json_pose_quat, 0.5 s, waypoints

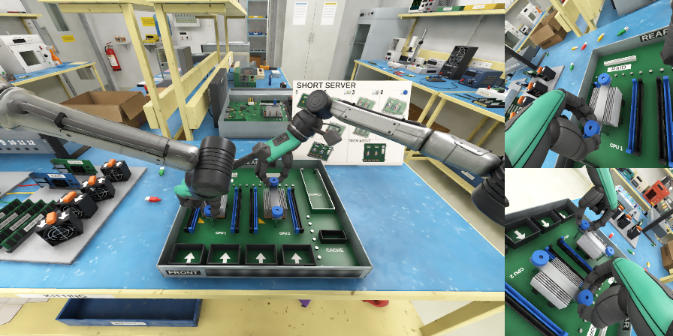R 553 -58 85, 0 -2 -100, -16 99 -2, 21, tips 14 28 124, 23 64 125, 7 64 125, -10 40 65, -21 39 59. L 450 102 83, -1 -2 -100, -78 -62 1, 19, tips 16 -29 124, 24 -64 125, 6 -64 125, -10 -40 64, -21 -39 58. Base. Camera 159 0 433, 79 0 -61, 0 -100 0
{"right": {"position": [0.553, -0.058, 0.085], "rotation": [0.001, -0.081, 0.997, -0.009], "gripper": 0.021, "thumb": [0.014, 0.028, 0.124], "index": [0.023, 0.064, 0.125], "middle": [0.007, 0.064, 0.125], "ring": [-0.010, 0.040, 0.065], "little": [-0.021, 0.039, 0.059]}, "left": {"position": [0.450, 0.102, 0.083], "rotation": [0.008, 0.901, -0.434, 0.001], "gripper": 0.019, "thumb": [0.016, -0.029, 0.124], "index": [0.024, -0.064, 0.125], "middle": [0.006, -0.064, 0.125], "ring": [-0.010, -0.040, 0.064], "little": [-0.021, -0.039, 0.058]}, "base": [0.000, 0.000, 0.000]}

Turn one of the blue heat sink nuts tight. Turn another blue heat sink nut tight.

{"right": {"position": [0.555, -0.057, 0.085], "rotation": [0.001, 0.396, 0.918, -0.003], "gripper": 0.003, "thumb": [0.017, 0.048, 0.118], "index": [0.023, 0.055, 0.122], "middle": [0.005, 0.056, 0.121], "ring": [-0.010, 0.040, 0.060], "little": [-0.020, 0.040, 0.055]}, "left": {"position": [0.451, 0.101, 0.086], "rotation": [0.005, 0.598, -0.802, 0.004], "gripper": 0.004, "thumb": [0.017, -0.046, 0.118], "index": [0.022, -0.052, 0.122], "middle": [0.006, -0.055, 0.121], "ring": [-0.010, -0.040, 0.058], "little": [-0.020, -0.040, 0.054]}}
